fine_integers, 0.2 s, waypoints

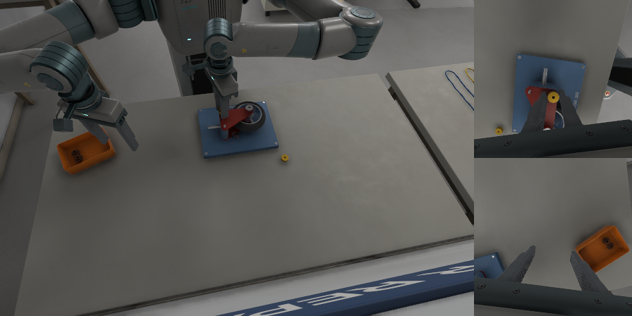R 451 -372 930, 0 0 -100, -59 -81 0, 80. L 413 -54 880, 0 0 -100, -100 -8 0, 28. Base. Camera 896 -216 1508, -42 20 -88, 38 92 2
45138,-37247,92960,-29831,9719,-29,8009,41305,-5361,88041,23079,-21297,-24,2797,0,0,0

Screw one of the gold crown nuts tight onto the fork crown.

45104,-37269,92954,-29822,9720,-32,8009,41283,-5282,88129,22812,-21602,-8,3796,19,-3,-2
